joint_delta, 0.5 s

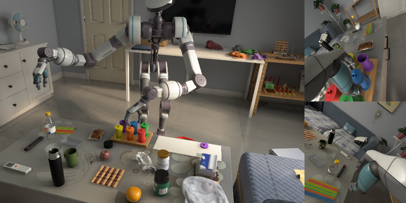R joints 19 51 47 89 60 -73 -16, 520 -852 354, 7 -1 -100, 96 -25 7, 27, tips 21 25 153, 22 90 154, 9 54 93. L joints 72 16 -69 92 42 -55 -1, 628 -191 116, 1 0 -100, -40 92 -1, 62, tips 21 -14 153, 30 -97 155, 5 -96 154. Torso joints 347. Camera 2145 -167 967, -91 7 -41, 6 100 3

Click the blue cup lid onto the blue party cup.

Rt500500500i500500500m500499500 L502501501505501496502500t500498500i500498500m500497500
